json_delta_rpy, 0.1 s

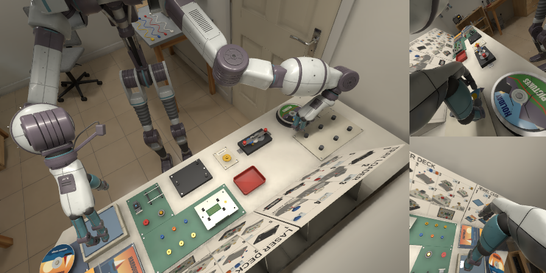R 798 -92 292, 0 0 -100, 100 0 0, 119, tips 21 -14 152, 30 130 154, 6 130 155. L 524 686 43, 2 -1 -100, -36 93 -1, 15, tips 24 -34 133, 26 -83 135, 8 -55 85. Base. Camera 1064 196 849, -61 5 -79, 21 97 -11

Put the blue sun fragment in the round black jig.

{"left": {"position": {"x": -18.0, "y": -3.6, "z": 0.1}, "rotation": {"roll": 0.3, "pitch": -0.1, "yaw": 7.3}, "grip": 0.00}}
